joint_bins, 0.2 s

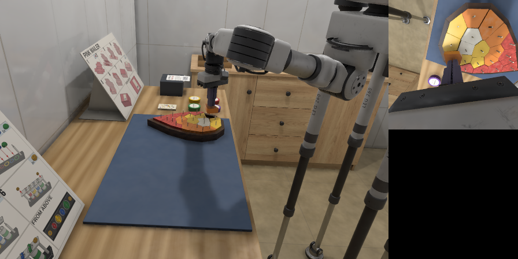R joints -9 107 93 121 76 79 -32, 491 -328 104, -1 0 -100, 98 20 -1, 1. Torso joints 643. Base. Camera 967 584 531, -36 -80 -47, -92 39 5

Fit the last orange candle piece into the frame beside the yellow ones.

134 127 133 127 131 126 117 1 128 128 128 128
